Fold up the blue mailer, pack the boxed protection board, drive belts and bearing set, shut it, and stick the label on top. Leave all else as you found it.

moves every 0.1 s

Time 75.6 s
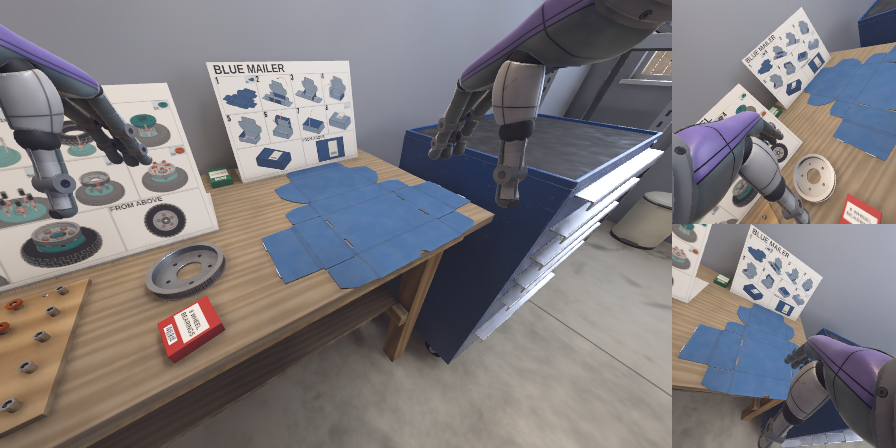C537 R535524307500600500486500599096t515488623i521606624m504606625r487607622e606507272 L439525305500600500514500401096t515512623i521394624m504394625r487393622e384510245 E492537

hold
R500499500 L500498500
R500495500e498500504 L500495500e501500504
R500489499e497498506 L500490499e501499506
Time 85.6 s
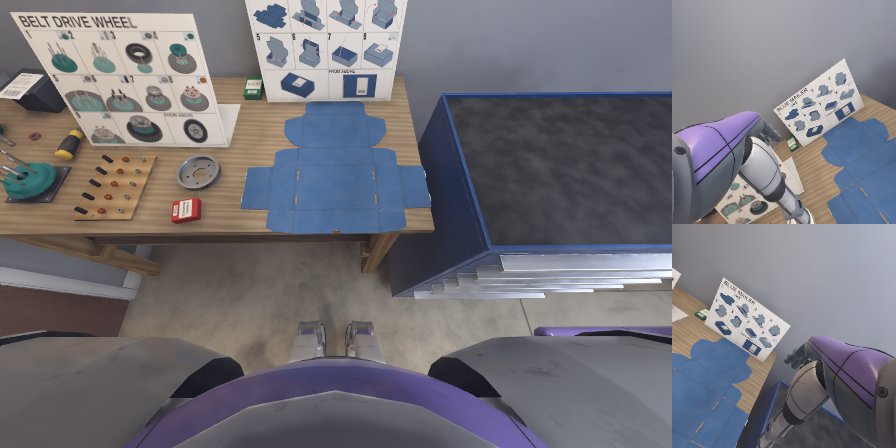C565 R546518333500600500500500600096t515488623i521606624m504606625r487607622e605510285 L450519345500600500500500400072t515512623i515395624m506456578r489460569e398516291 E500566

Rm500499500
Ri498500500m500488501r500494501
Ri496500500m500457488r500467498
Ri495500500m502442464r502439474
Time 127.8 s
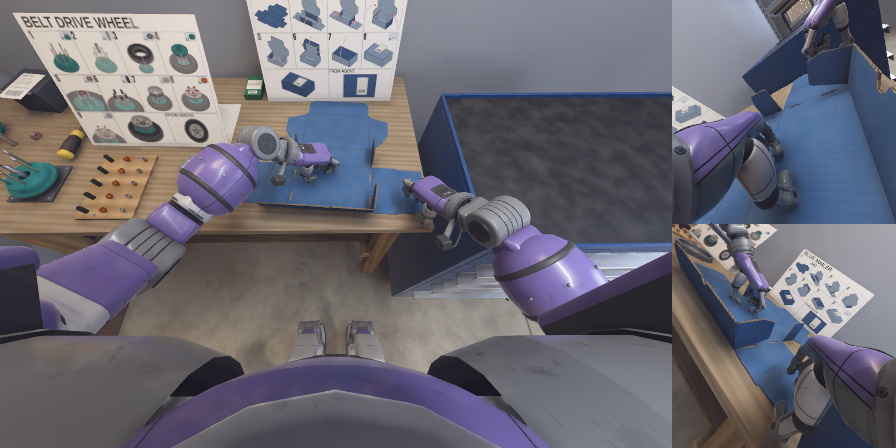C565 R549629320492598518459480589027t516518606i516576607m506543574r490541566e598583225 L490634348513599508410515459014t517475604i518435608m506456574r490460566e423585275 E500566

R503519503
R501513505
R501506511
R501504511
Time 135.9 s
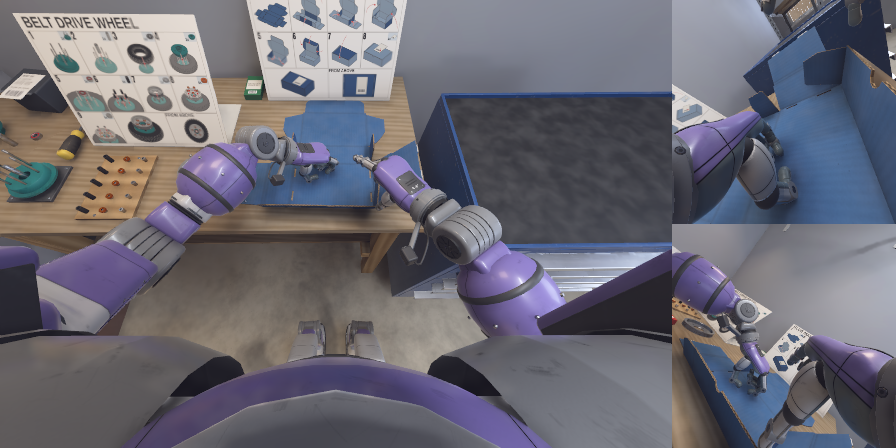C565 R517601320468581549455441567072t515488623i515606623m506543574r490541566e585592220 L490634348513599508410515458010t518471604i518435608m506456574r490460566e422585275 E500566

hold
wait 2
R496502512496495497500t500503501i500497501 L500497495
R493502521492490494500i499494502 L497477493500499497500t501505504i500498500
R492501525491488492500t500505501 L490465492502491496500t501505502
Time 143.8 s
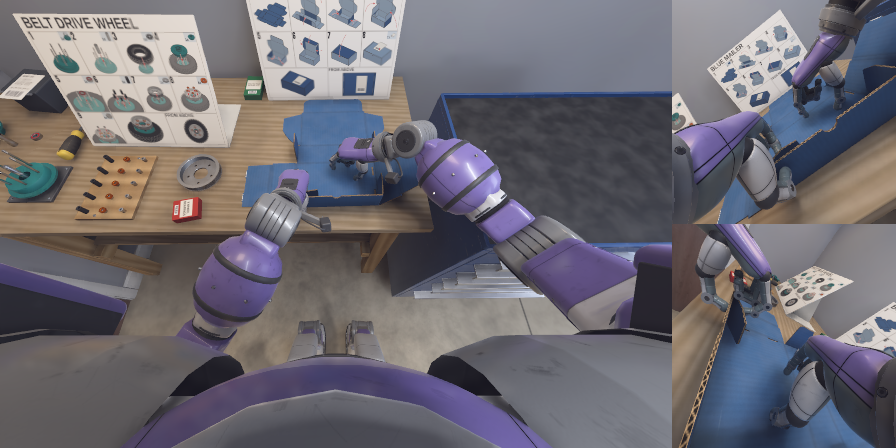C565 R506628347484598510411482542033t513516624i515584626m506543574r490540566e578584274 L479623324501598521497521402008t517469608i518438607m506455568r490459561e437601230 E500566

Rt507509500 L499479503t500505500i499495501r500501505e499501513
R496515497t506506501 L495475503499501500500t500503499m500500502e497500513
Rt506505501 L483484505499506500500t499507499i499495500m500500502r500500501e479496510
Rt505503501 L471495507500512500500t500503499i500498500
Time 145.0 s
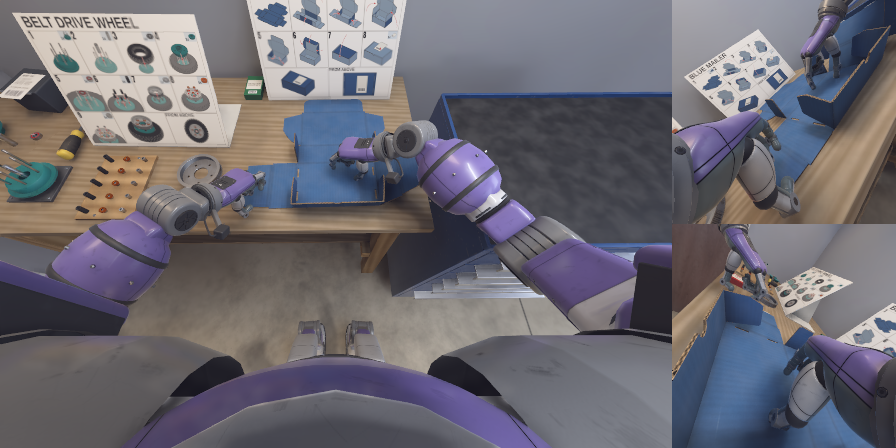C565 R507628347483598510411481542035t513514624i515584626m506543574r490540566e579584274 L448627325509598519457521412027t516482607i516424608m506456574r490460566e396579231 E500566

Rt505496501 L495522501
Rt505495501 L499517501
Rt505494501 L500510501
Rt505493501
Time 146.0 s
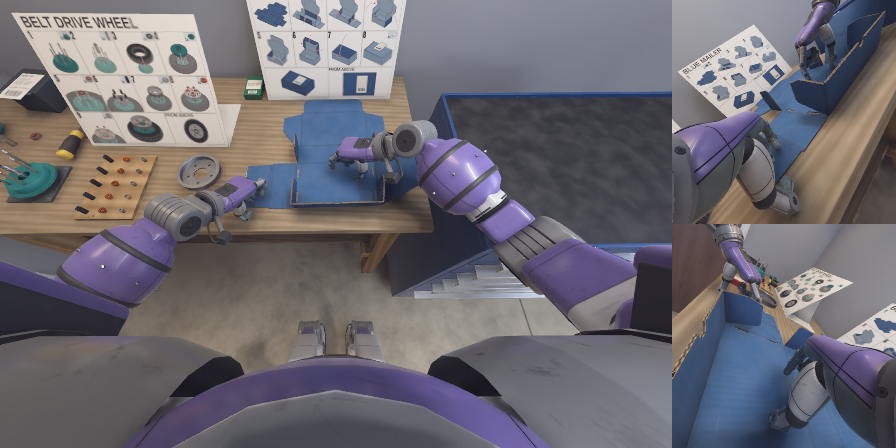C565 R506627346483598510411481542036t513513624i515584626m506543574r490540566e579584274 L446633324509598519456521413026t516481606i516424608m506456574r490460566e396580230 E500566

R500509488 L500501495
R500510486t507489501 L501501494t500503501
R501510486 L501501493
R501510486t508489500 L501501494
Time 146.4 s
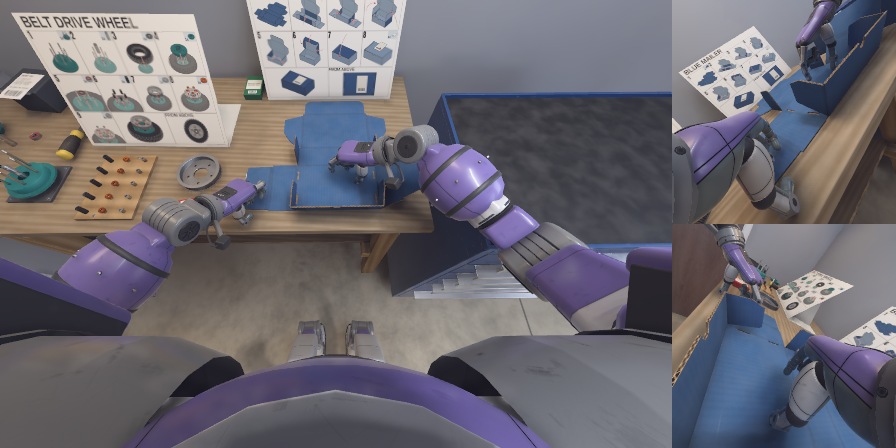C565 R506627343482598510411480542037t512512625i515584626m506543574r490540566e581585271 L446633322509598519456521413028t515483607i516424608m506456574r490460566e395579228 E500566

R501511488 L500502495t501502500
R501514492t508489500 L500503496
R501517496t509488500 L500504498
hold
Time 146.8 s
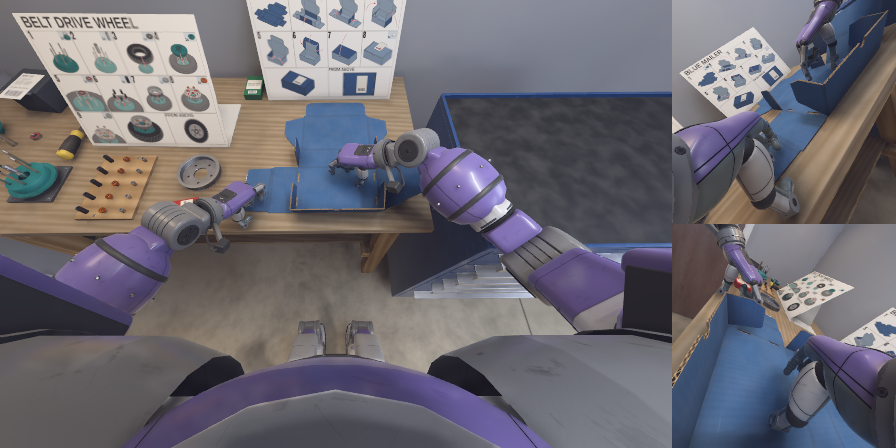C565 R506627342482598511411479542037t511511624i515584626m506543574r490540566e581585270 L446633321509598519456521413028t515482607i516424608m506456574r490460566e395579227 E500566

hold
Rt509488500 Lt502502500
R501517495t509487500
L500504502t502503500
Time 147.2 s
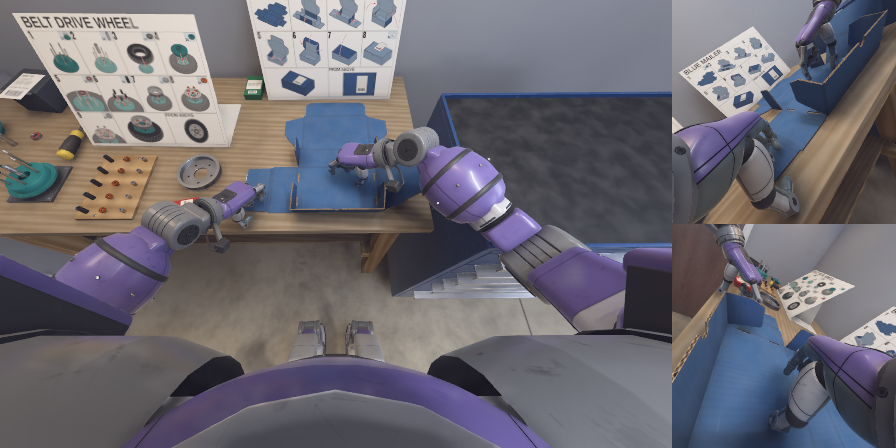C565 R506627342483598510411480542038t512511624i515584626m506543574r490540566e581585271 L446633321509598519456521413027t516482606i516424608m506456574r490460566e395579227 E500566

L500504510499501500500
L500504518499503500500
Rt510486500 L500503515501502499500
L499503507503501498500
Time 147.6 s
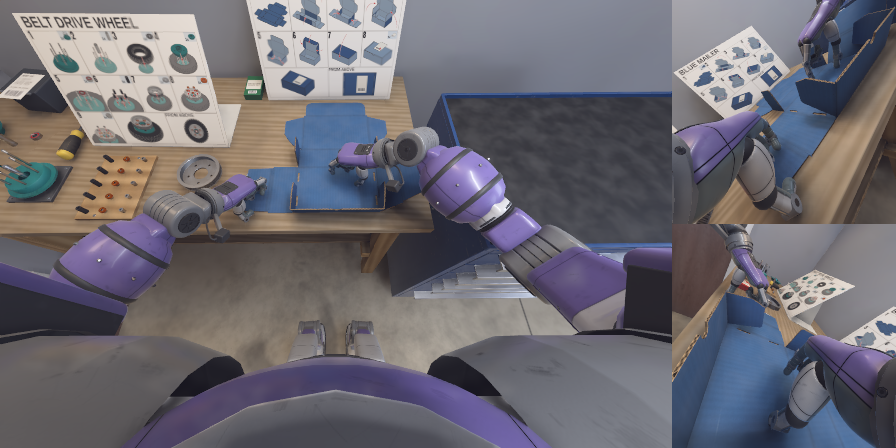C565 R506627342483598510411480542038t512511624i515584626m506543574r490540566e581585271 L446633325510598518454520414029t518484607i516424608m506456574r490460566e395579232 E500566

L500502503504500498500
Rt510486499 L500502503505500498500t499499499
L500499503506500497500t498499499
L500496503506500496500
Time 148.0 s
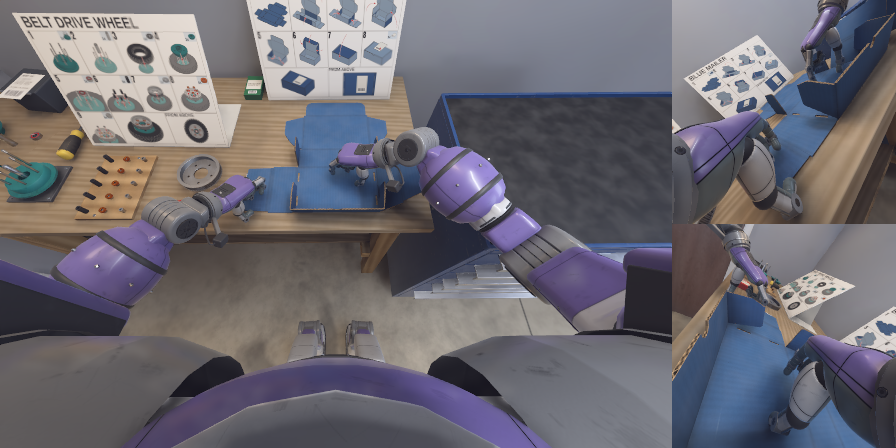C565 R506628342483598510411480542038t512511623i515584626m506543574r490540566e581585271 L446632325512596523454527415030t518484607i516424608m506456574r490460566e394578230 E500566

Rt510486500 L501492503506500497500t497498499
L502488503506500497500t497498499
Rt509488500 L503486503505500497500
L504485503505500498500t498498499
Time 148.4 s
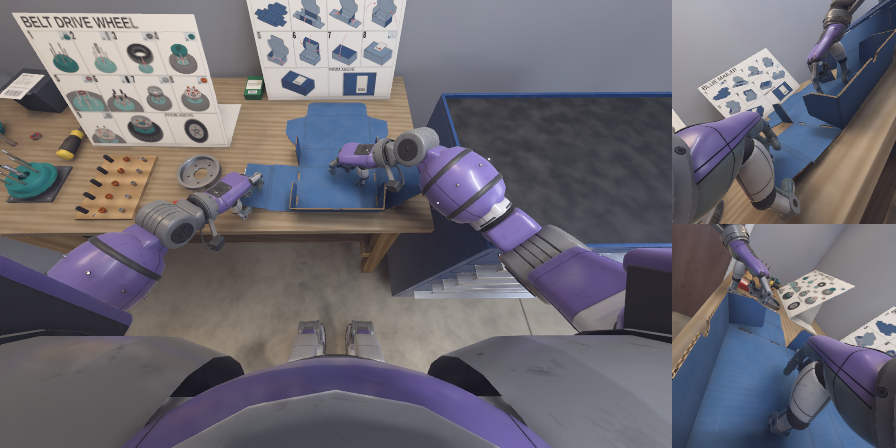C565 R506628342483598510411480541038t512510623i515584626m506543574r490540566e581585271 L447627326517593531456536418029t516484607i516424608m506456574r490460566e394577227 E500566

Rt509489501 L505482503505500498500
Rt508490501 L507480503504500498500t499497499
Rt507490501 L510478503504500498500
Rt508490500 L513477503505501497500
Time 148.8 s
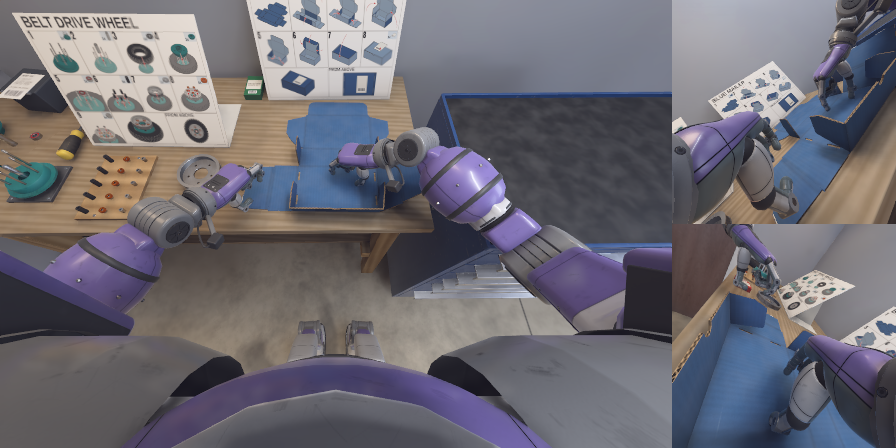C565 R506628342483598510411480542038t512511623i515584626m506543574r490540566e581585271 L451618327520591538457543420026t515481606i516424608m506456574r490460566e394577225 E500566

Rt508491500 L516477503505502497500t501500500
L520478502505503497500
Rt507491501 L525478502506504497500t501501501
L530479501506505496500
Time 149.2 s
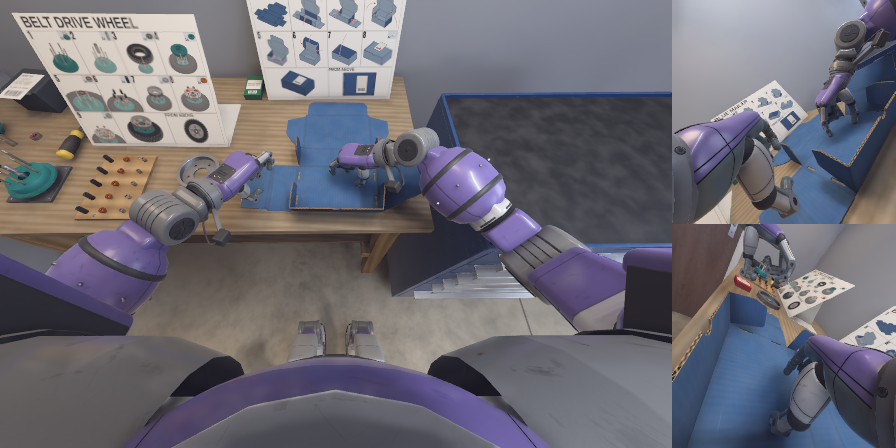C565 R506628342483598510411480542038t512511622i515584626m506543574r490540566e581585271 L461608327526586544455551427027t516482607i516424608m506456574r490460566e397580226 E500566

Rt506492502 L534483501506505496500t500501500
L538487502505505496500
Rt506493501 L541493502504505497500
Rt507493501 L537499499503505498500
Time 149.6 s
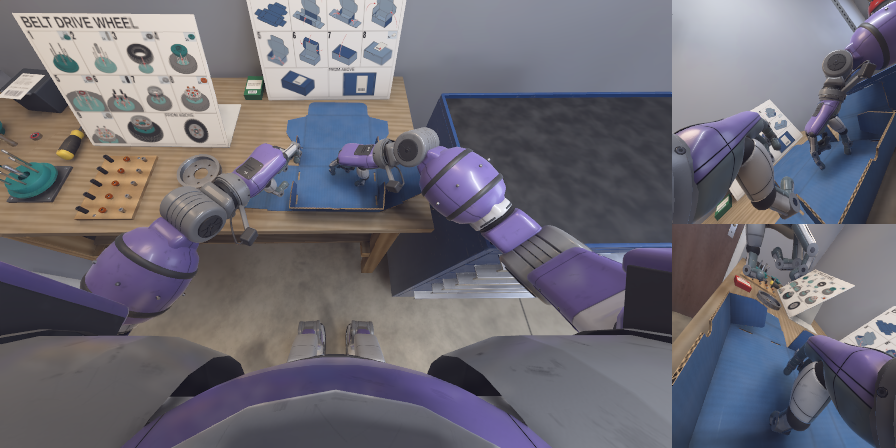C565 R506628342483598510411480542037t511512623i515584626m506543574r490540566e581585271 L478603328534581548453558434028t516482606i516424608m506456574r490460566e405587230 E500566

L518498485
Rt507493501 L498494473500501500500
Rt506493502 L493495478
hold
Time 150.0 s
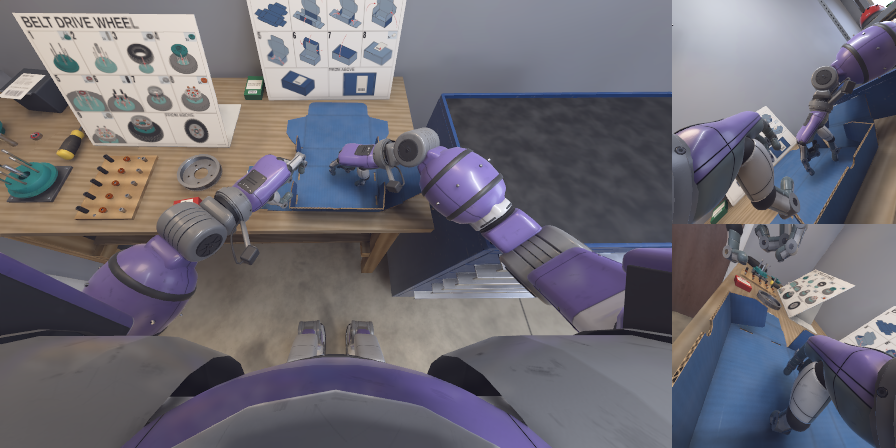C565 R506628342483598510411480542037t511512623i515584626m506543574r490540566e581585271 L479601319535581548452559435028t516483606i516424608m506456574r490460566e405587223 E500566

Rt506493502
Rt506492502
Rt506492501 L500501501
hold
L500502501
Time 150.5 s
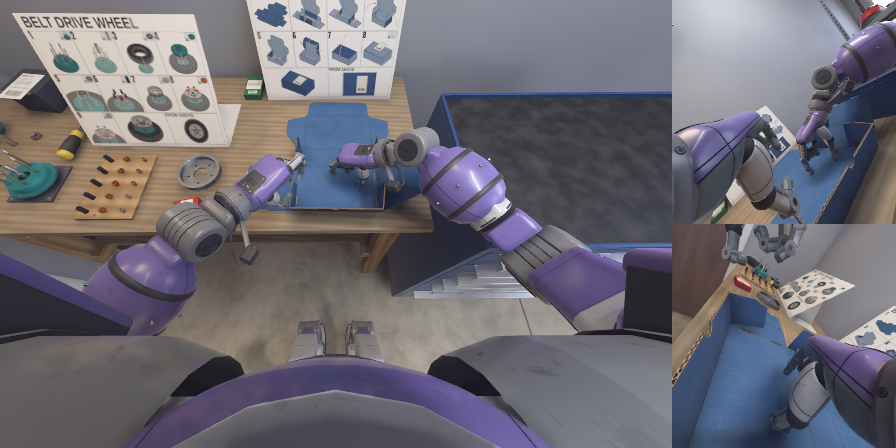C565 R506628342483598510411480542037t511512623i515584626m506543574r490540566e581585271 L479601319535581548452559435028t516483606i516424608m506456574r490460566e405587223 E500566

Rt506491501 L500502500
L499502500
hold
hold
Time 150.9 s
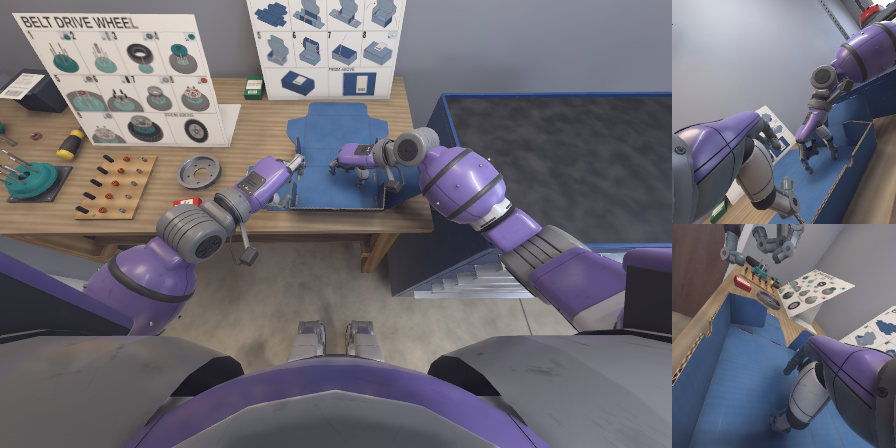C565 R506628342483598510411480542037t511512623i515584626m506543574r490540566e581585271 L478602319535581548452559435028t516483606i516424608m506456574r490460566e405586223 E500566

Rt506491501
Rt506490501 L493505503497499502500
L479515506492497505500
L469522508488496508500
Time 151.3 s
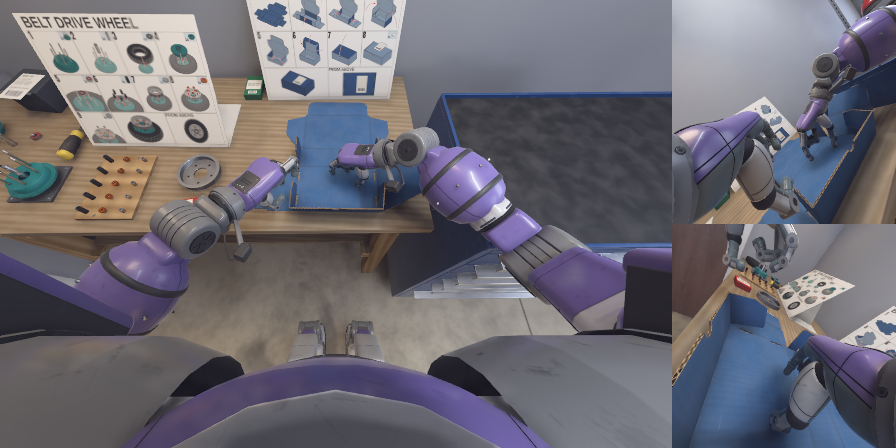C565 R506628342483598510411480542037t511512623i515584626m506543574r490540566e581585271 L472606320529586542451551429028t516483606i516424608m506456574r490460566e402585224 E500566

L466524508486496509500e486490510
L466525507487496508500
L466527506489496507500
Rt507490501 L466529506491497506500
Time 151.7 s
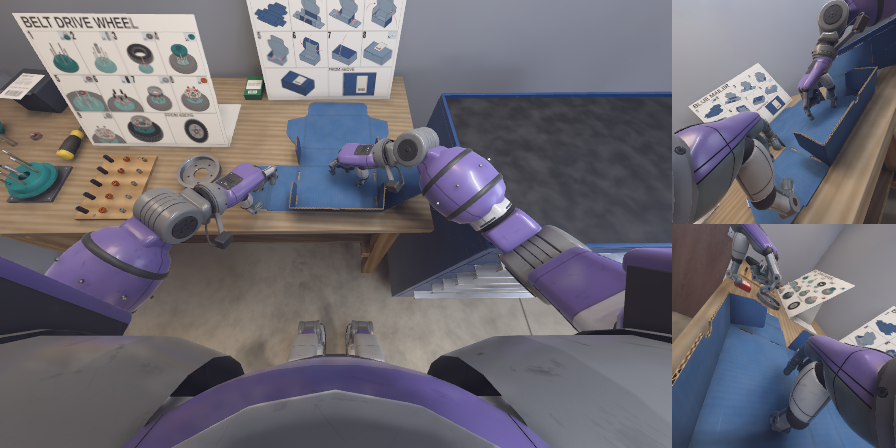C565 R506628342483598510411480542037t511512624i515584626m506543574r490540566e581585271 L459616322518594528451534420028t516483606i516424608m506456574r490460566e396580228 E500566

Rt507489501 L465531506491497506500
L471529505492497505500
L484526504495498503500
L494523503
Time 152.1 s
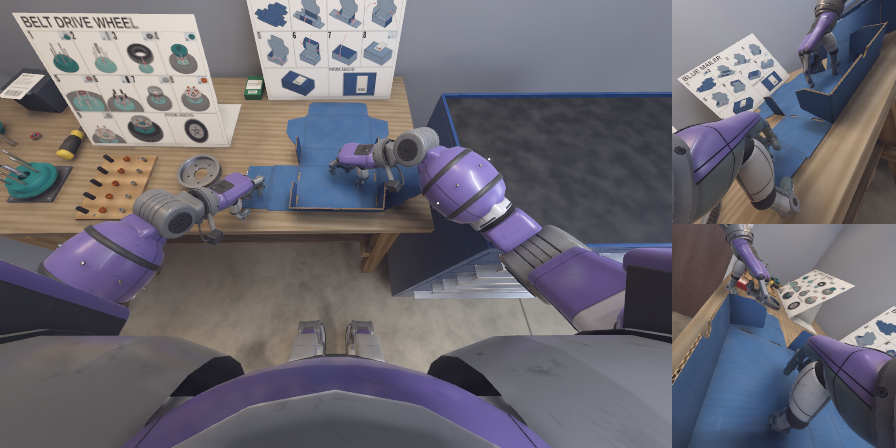C565 R506628342483598510411480542038t512511624i515584626m506543574r490540566e581585271 L447629323511598519452521415028t516483606i516424608m506456574r490460566e393577230 E500566

L499518502
Rt507489501 L500513505
Rt507488501 L500505510
L500504510501500499500
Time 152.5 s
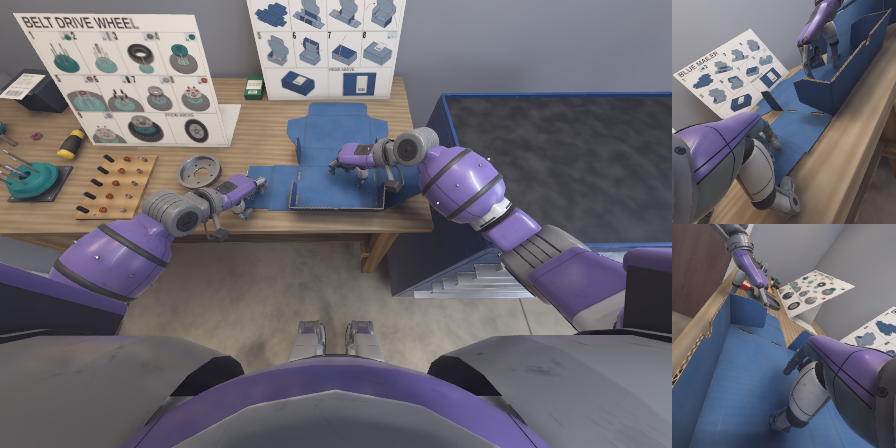C565 R506628342483598510411480542037t511512624i515584626m506543574r490540566e581585271 L446633326510598519452521415027t516482606i516424608m506456574r490460566e394578233 E500566

L500503507504500498500
L499501503505500497500
Rt508487500 L500498502506500496500
L500494503507500496500
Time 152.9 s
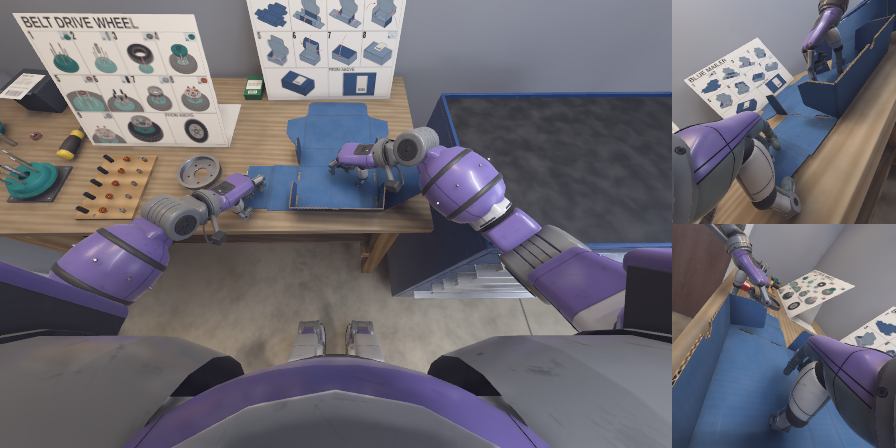C565 R506627342483598510411480542038t511511624i515584626m506543574r490540566e581585271 L446632327515596525453529417028t517483607i516424608m506456574r490460566e394578231 E500566

L501490503507501496500t499500500
Rt508487500 L502487502507501496500
L503484503507500497500
Rt508486500 L504484503506500497500
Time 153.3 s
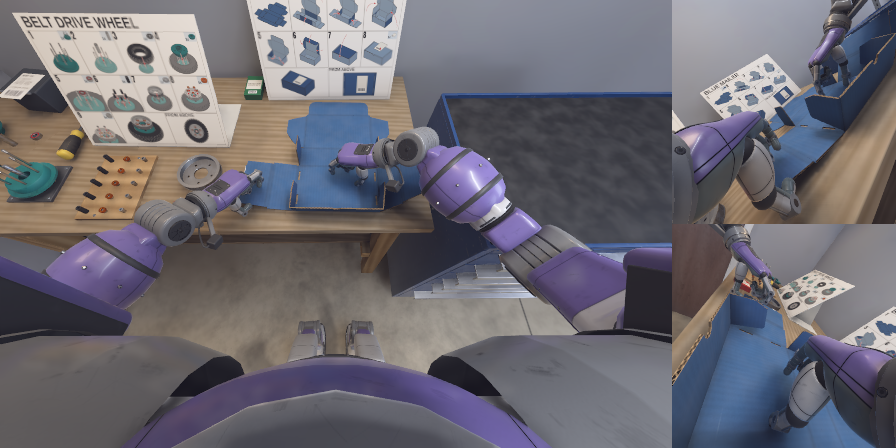C565 R506627342483598510411480542038t511511624i515584626m506543574r490540566e581585271 L447627328519592534454539420029t517484607i516424608m506456574r490460566e393576228 E500566

Rt509486500 L505484502505500497500t498498500
L504487502503500498500
L503493503t499497499
Rt509486499
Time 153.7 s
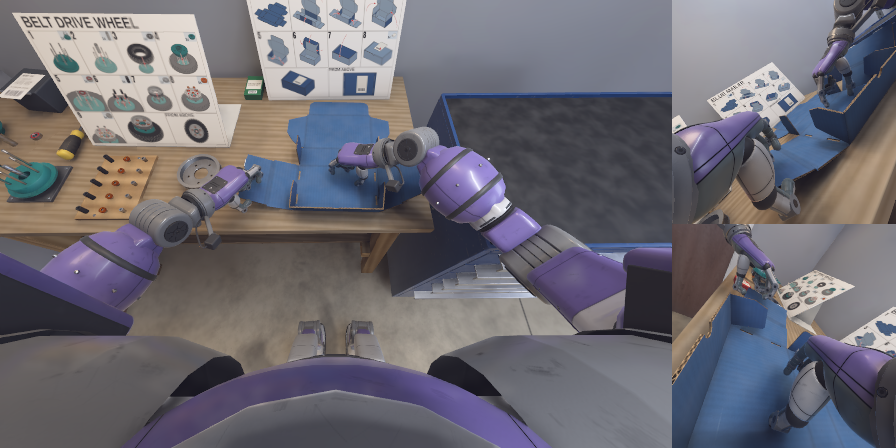C565 R506627342483598510411480542038t511511624i515584626m506543574r490540566e581585271 L448622328521590538456543422029t516484607i516424608m506456574r490460566e393576227 E500566

Lt499497498
Rt510486499
L503495502502500499500
L506488503503501498500t499498499
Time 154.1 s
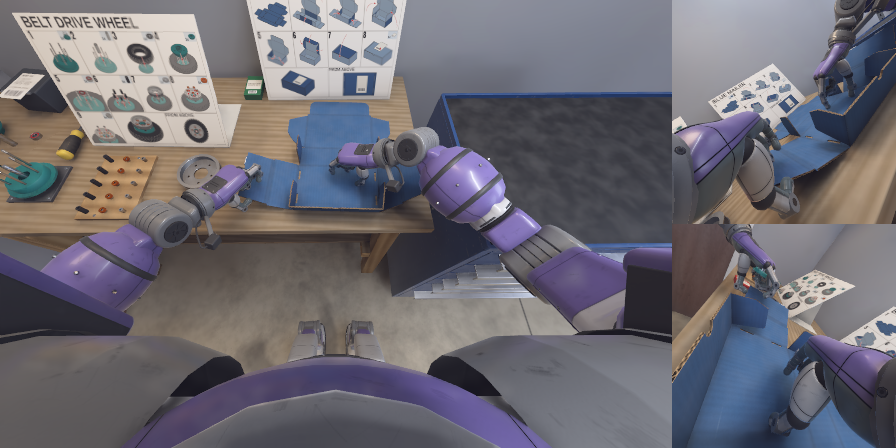C565 R506628342483598510411480542039t512510623i515584626m506543574r490540566e581585271 L449621328522590539456544422028t516483606i516424608m506456574r490460566e393576226 E500566

Rt509487500 L510483503504502498500
Rt509488500 L512481503504502498500t500498499
Rt508489501 L516480502504502497500
L519480503504503497500
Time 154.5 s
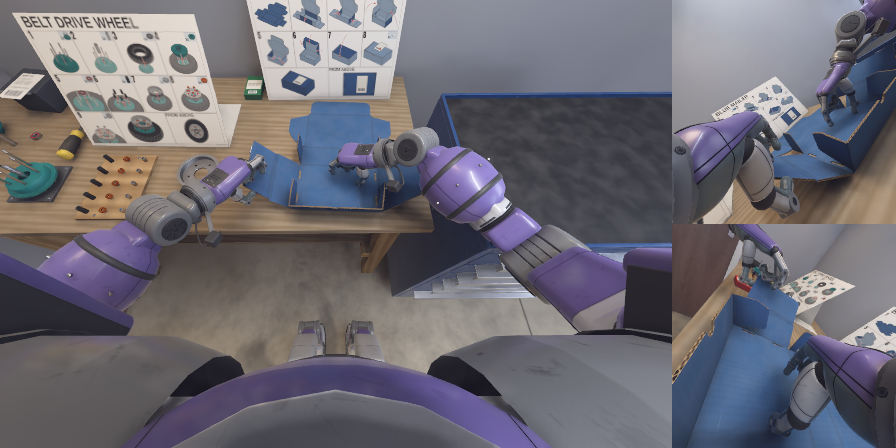C565 R506628342483598510411480541039t511510623i515584626m506543574r490540566e581585271 L453614328526587543455550426027t516482606i516424608m506456574r490460566e393577226 E500566

Rt508490501 L523480503504503498500
Rt509490500 L527481503504504497500
L531484503504504497500
Rt509490500 L537486503504505497500t500499500
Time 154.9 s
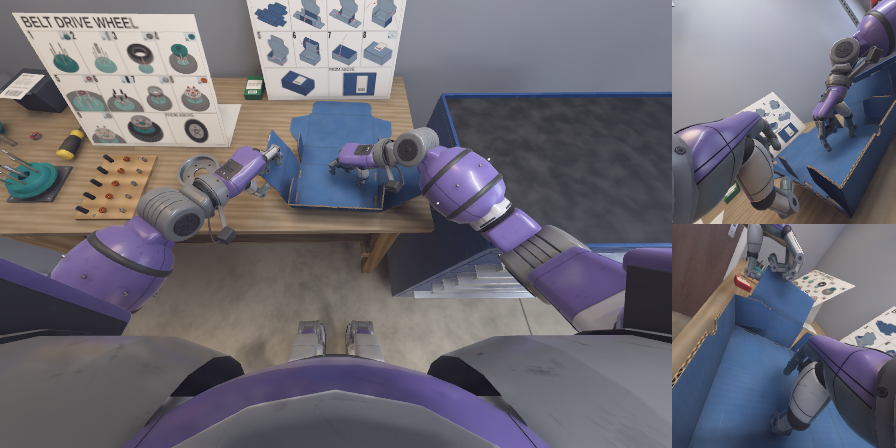C565 R506628342483598510411480542038t511511623i515584626m506543574r490540566e581585271 L465606329531583546453556431028t515482606i516424608m506456575r490460566e398581228 E500566

L539491503504505497500
Rt508490501 L540495503503505497500
Rt508491501 L529496493502504498500t504497499m501502498
Rt508491502 L509493478t505496498
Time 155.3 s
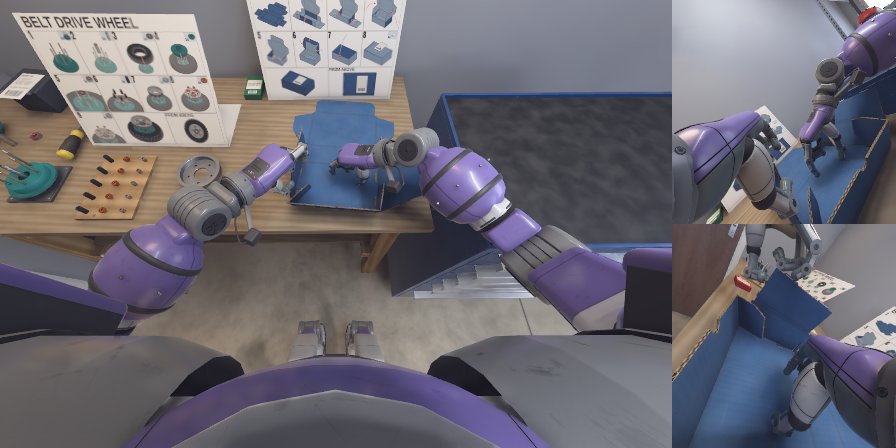C565 R506628342483598510411480542037t510512622i515584626m506543574r490540566e581585271 L480603326537580547450560437027t516482607i516424608m506456574r490460566e405588231 E500566

Rt508492502 L496495474t503499499
L495497486t500501500
Rt508492501 Lm499499501
hold
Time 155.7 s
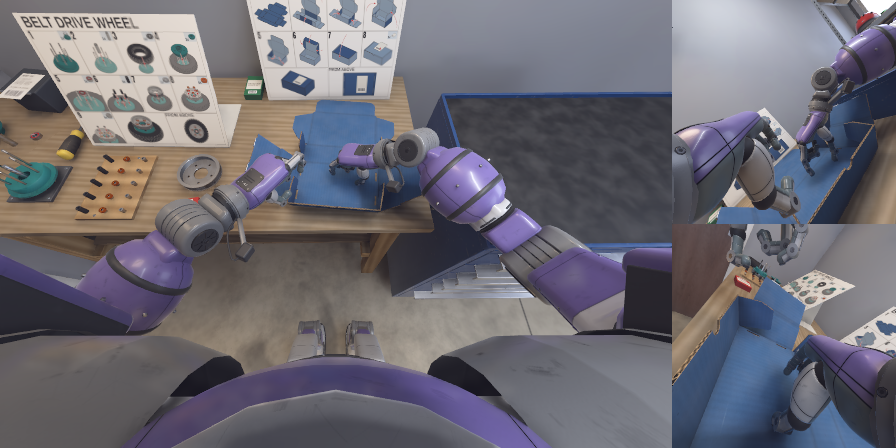C565 R506628342483598510411480542037t509512623i515584626m506543574r490540566e581585271 L478601321537580547450560438027t517482606i516424608m507457574r490460566e403585225 E500566

hold
Rt509491502
hold
hold
L500500501t500502504i499497505
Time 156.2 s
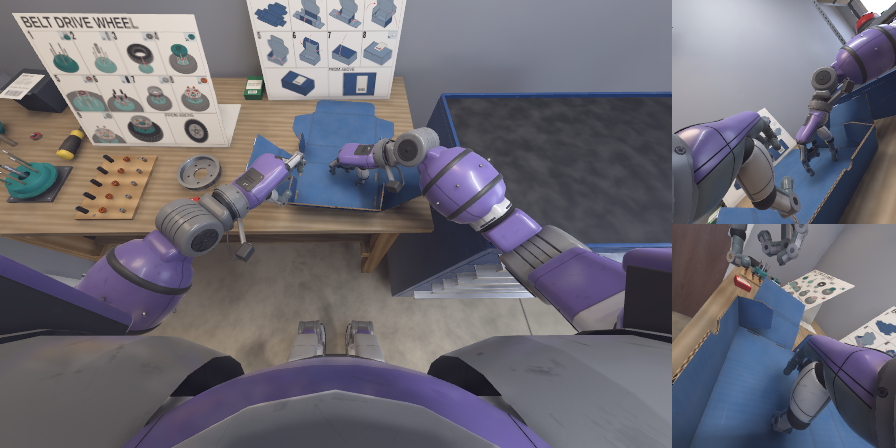C565 R506628342483598510411480542036t509513623i515584626m506543574r490540566e581585271 L478601321537580547450560438027t516482606i516424608m506456575r490460566e403585225 E500566

Rt510490501 Lt503509513i498488514
Lt500519517i499478516
Lt496524512i500476509
Rt510490501 Lt498519504
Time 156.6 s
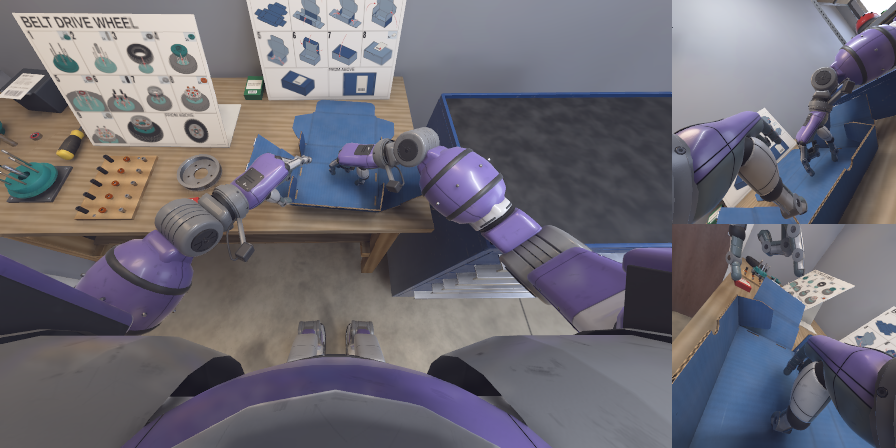C565 R506628342483598510411480542037t510512623i515584626m506543574r490540566e581585271 L478601321537580547450560438058t516501624i515400625m506456575r490460566e403585225 E500566

Rt511490501 Lt499511499
Rt511489501
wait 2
Rt511489501
hold
Rt512488501
hold
Lt500497501i500504502
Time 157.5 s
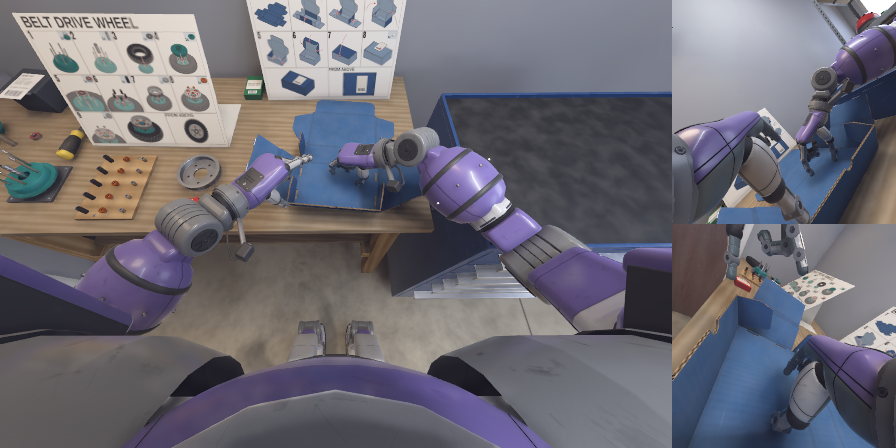C565 R506628342483598511411480542037t510512623i515584626m506543574r490540566e581585271 L478601321537580547450560438072t515512623i515395624m506456575r490460566e403585225 E500566

Rt512488501 L499499506498504502500t500496501
R500516494 L497496515495509506500t500496501i500504501e479484537
R500509494t512487501 L494494521493512508500t500494500i500504500e475477549
R500498494t511490502 L494493522492512509500t500495500i500502500e477473551
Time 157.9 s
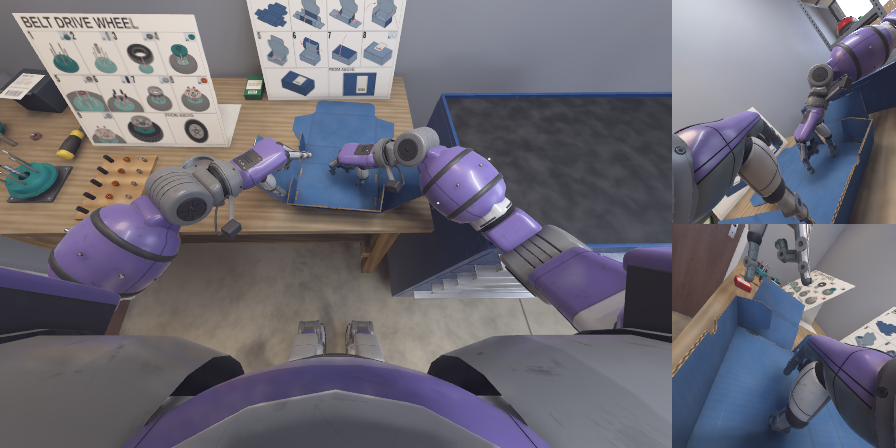C565 R506628342483598510411480541038t511511624i515584626m506543574r490540566e581585271 L477600326536585538439553440062t515506624i515403626m506456575r490460566e396580238 E500566

R499493495t505498501i500499500 L494493522492512510500t500495500e483473550
R496494499500502502500t498510499i500494500m500500499r500500499 L494492520492512509500t500494500i500498498e493477544
R494497500t497517498i501490499m500500497r500500497 L495494521492513509500t500494500i500502498
R493499500500502500500t498497499i500499500m500501500r500500501 L496496521492513509500t500494500i500505498
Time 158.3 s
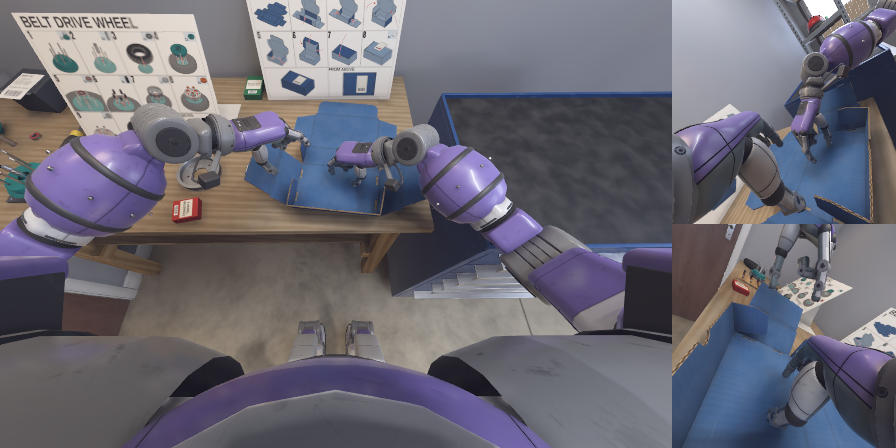C565 R504625341482598509412480543029t516517624i516577625m506543572r490540564e581585270 L474597335527594520420533450051t515498624i515408626m506456575r490460566e392570258 E500566

R494501500t499496500i500497500m500500501 L498499522493512508500t500494500i500509499
R494501499499501500500t499501500i499498500r500500502 L498501524495513508500t500494500i500506500
R495500500499501500500t500508500i500495500 L499504526496514508500t500490500i500506500
R494500500499502499500t500506500i500495500 L501507529497515508500t500495500i500507500
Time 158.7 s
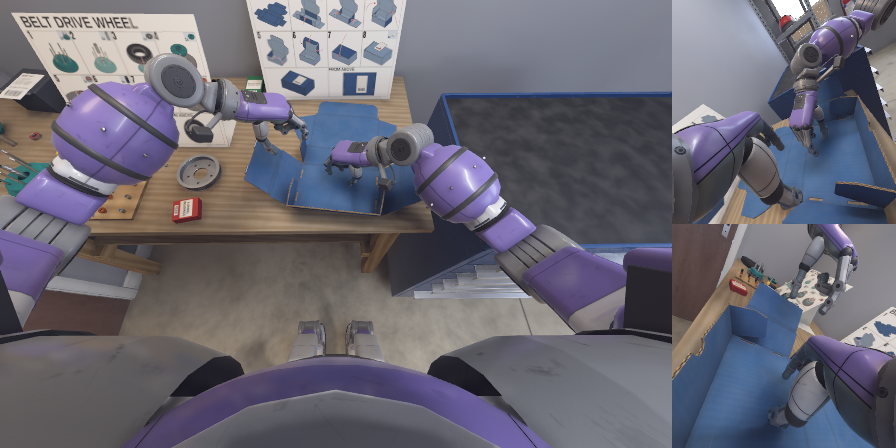C565 R502625341483598509413481545028t515516624i515575625m506543574r490540566e579585271 L473597346518598508408520466038t515489624i515416625m506456575r490460566e400567274 E500566

R494500500t500505500i500495500 L502511530498515507500t500492500i500511500
R494500500500501500500t500504500i500495500 L503513530499515507500t500497500i500506500
R495501500500501500500t500509500i500495500 L503513530499515508500t500492500i500508500
R495501500499502499500t500504500i500495500 L503513529499515508500t500490500
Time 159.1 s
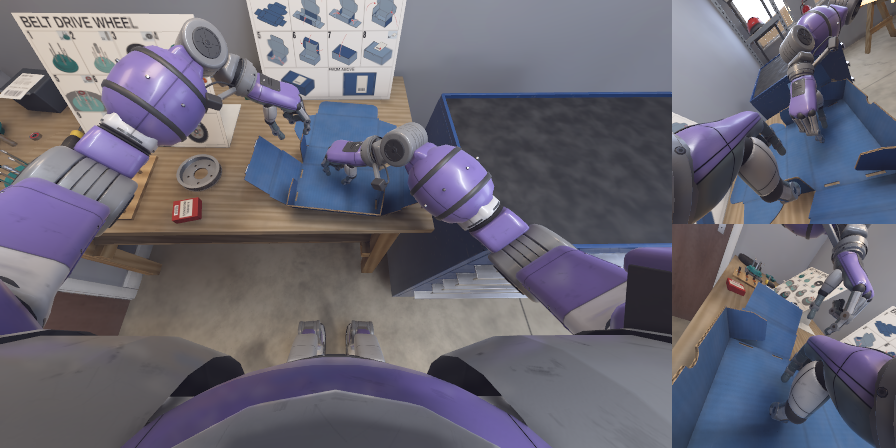C565 R499624341484598509414482547018t515523624i515569625m506543574r490540566e577586271 L474603359509600502401509489026t515482624i515426625m506456575r490460566e414564290 E500566

R496504501t500504500i500495500 L503513529499515507500t500490500i500510500
R496507500t500504500 L503513528499514507500t500491500i500504500
R497511500500501500500 L502510521499511506500t500497500i500504500
R498514499t500501500i500498500 L501506511t500497500i500504500
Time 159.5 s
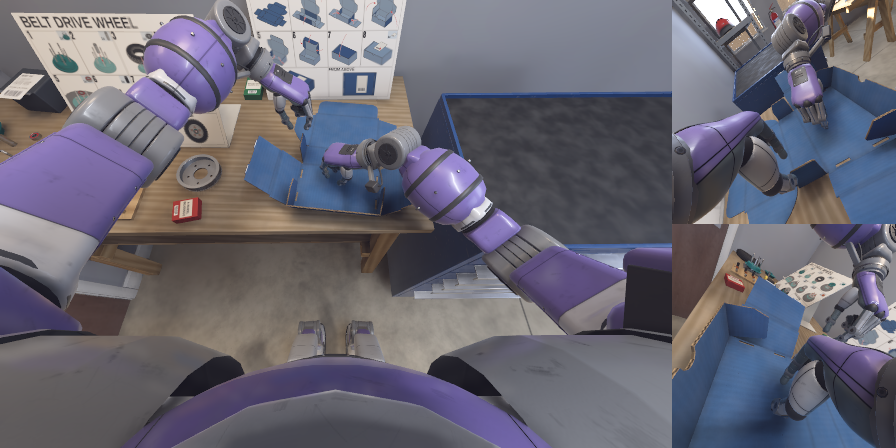C565 R498628341485598509414483549012t515527624i515565625m506543574r490540566e575587271 L475607369501600499400501508014t515473624i516432625m506456575r490460566e433554304 E500566

R499516499t500504499i500494499m500500499r500500499 Lt500498499i500504499m500500499r500500499
R500517499t499500500i500499500m500500501r499500500 Lt499500500i499501500m501500500r500500499
R500520498t500505499i500497499m500500499r500500499 Lt500498500i500502500
R499520499t500507499i501494498m500500497r500500497 Lt500493499i500507499m500500498r500500499
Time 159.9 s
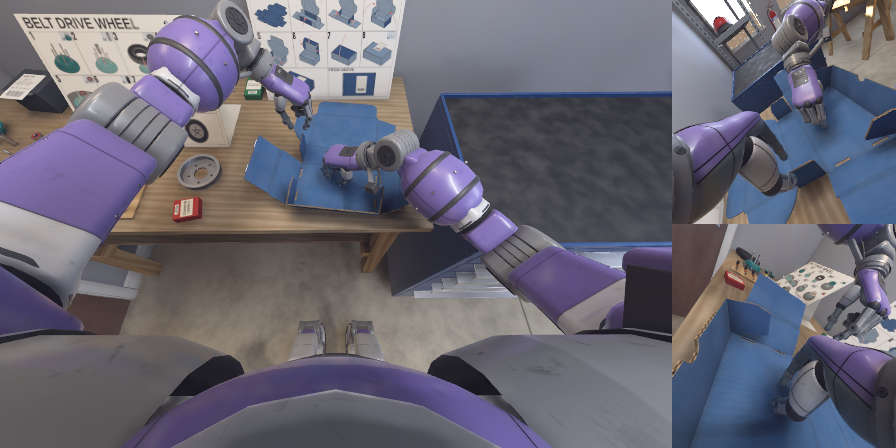C565 R498629342485598509415482549007t516530622i516561625m506543573r490540565e574587272 L475607370500600500400500507010t515471624i515436625m507456574r490460565e434554305 E500566

R499519499t500508499i501492497 L499501503500500500500t500499500i500501500m499500500r500500501
Rt500509499i501492498m500500497r500500497
Rm500500497r500500497 Lm500500501
Rt499489505i498510503m500500502r500500502 L499500502
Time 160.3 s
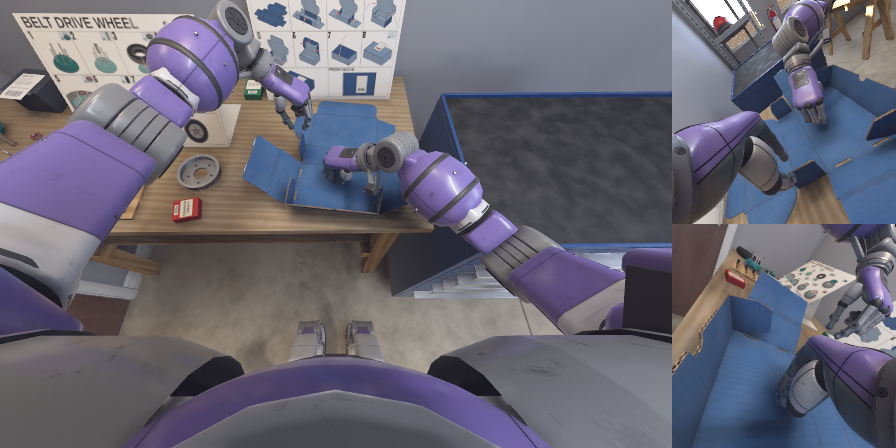C565 R498630342485598509415482549000t516541619i517553623m506543569r490540561e574587272 L475607369500600500400500507010t515471624i515436625m506456574r490460566e434554305 E500566

Rt498485506i498513503m500501504r500500504 L500501501
Rt498482506i498513503 L501513499500501500500
Rt499482506i500505501m500500502r500500502 L502527497500503500500t500498500i500501500
Rt499480505i500501500 L502531498t500497499i500502499
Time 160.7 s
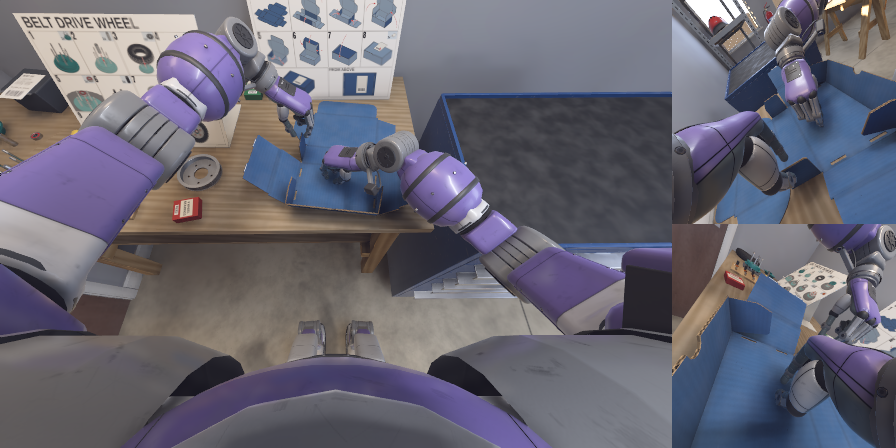C565 R498630342484598510415481549001t516539621i515566626m506544574r490540566e574587272 L475615368500600500401500510009t515470624i515437625m506456574r490460566e436556304 E500566

Rt499477505i500498499 L501525500t500499500i499500500
Rt499476505 L501513502t500497500i500502500
Rt498474505 L500505501t501492498i501508498m500500498r500500498
Rt498472505 Lt501485495i502515495m500500497r500500497
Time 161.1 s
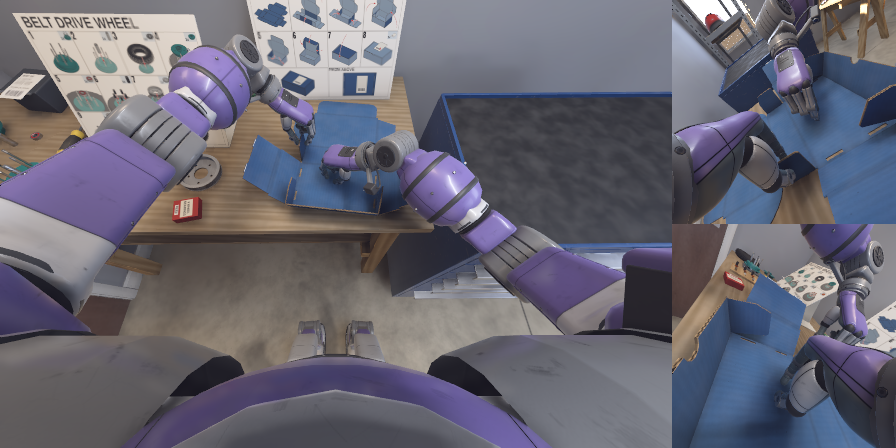C565 R497629342484598510415481549002t516537622i515564625m506544574r490540566e574587272 L476620368500600500401500510000t516464623i516443624m506456573r490460565e439557304 E500566

Rt498472504 Lt500501500i500499500m500500501r500500501
Rt499471504 L500500502t500497499i500502499m500500501r499500500
Rt499470504 L500500502t501486495i502513495m500500498r500499498
Lt503475488i505524488r500500497
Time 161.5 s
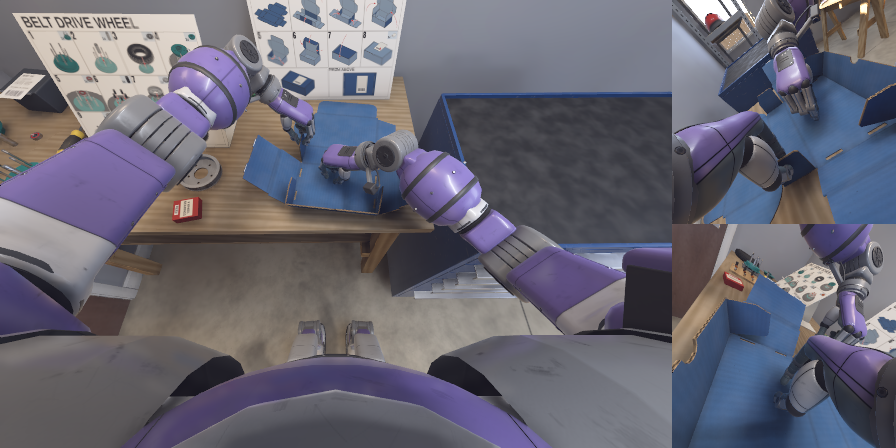C565 R497629343484598510415481549003t516536623i515564625m506544574r490540566e574587272 L476620368500600500400500510000t516460622i517446623m506456573r490459564e439557304 E500566

Rt499469503 Lt503478490i504521490m500500497r500500497
Rt498468503 Lt503477489i504521489m500500497r500500497
Rt498467502 Lm500500497
Rt498466502 Lt503476489i504522489m500500497r500499497
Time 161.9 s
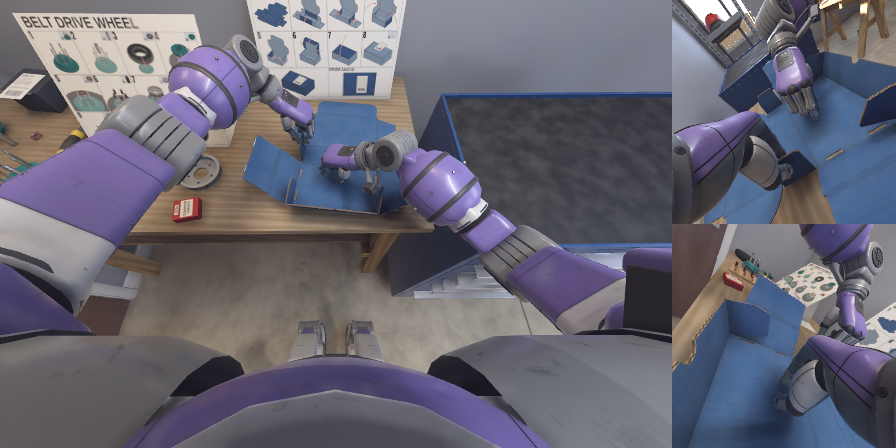C565 R497629343484598510415481549004t516535623i515564625m506544574r490540566e574587272 L476620368500600500400500510000t516459622i517447623m507456568r490459560e439557304 E500566

Rt498464502 Li504523488m500500497r500499497
Rt498464502
Rt498463502 Lm500500497r500499498
hold
Rt498462502 L501500502
